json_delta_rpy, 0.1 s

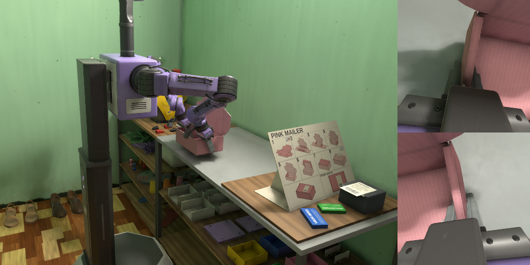R 439 -104 62, 43 0 -90, 2 -100 1, 13. L 436 126 61, 43 1 -90, 2 -100 0, 13. Base. Camera -386 -1506 649, 45 84 -30, 89 -46 4

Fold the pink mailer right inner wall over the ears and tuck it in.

{"right": {"position": {"x": 3.0, "y": -2.7, "z": 6.6}, "grip": 0.04}, "left": {"position": {"x": 3.0, "y": -3.4, "z": 6.5}, "rotation": {"roll": 0.1, "pitch": -0.5, "yaw": -0.4}, "grip": 0.07}}
